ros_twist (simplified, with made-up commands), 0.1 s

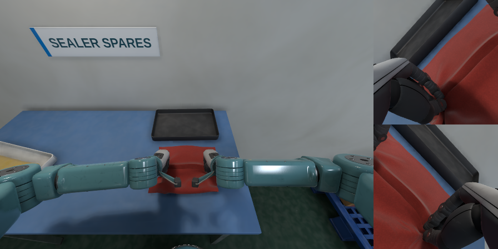R 422 -83 814, 0 0 -100, 100 8 0, 0, tips 15 35 123, 22 46 124, 5 44 124. L 422 87 814, 1 0 -100, -100 7 -1, 0, tips 18 -45 121, 20 -59 124, 4 -44 124. Base. Head 0 46. Camera 154 0 1346, 70 0 -72, 0 -100 0

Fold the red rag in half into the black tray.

right_twist: {linear: {x: 0.002, y: -0.001, z: 0.020}, angular: {x: 0.00, y: 0.00, z: 0.00}}
right_gripper: {position: 0.000}
right_thumb: {thumb_x: 0.000, thumb_y: 0.000, thumb_z: 0.000}
right_index: {index_x: 0.000, index_y: 0.000, index_z: 0.000}
right_middle: {middle_x: 0.000, middle_y: 0.000, middle_z: 0.000}
left_twist: {linear: {x: -0.001, y: 0.001, z: 0.016}, angular: {x: 0.00, y: 0.00, z: 0.00}}
left_gripper: {position: 0.000}
left_thumb: {thumb_x: 0.000, thumb_y: 0.000, thumb_z: 0.000}
left_index: {index_x: 0.000, index_y: 0.000, index_z: 0.000}
left_middle: {middle_x: 0.000, middle_y: 0.000, middle_z: 0.000}
cmd_vel: {linear: {x: 0.000, y: 0.000}, angular: {z: 0.00}}
head: {pan: 0.00, tilt: 0.00}
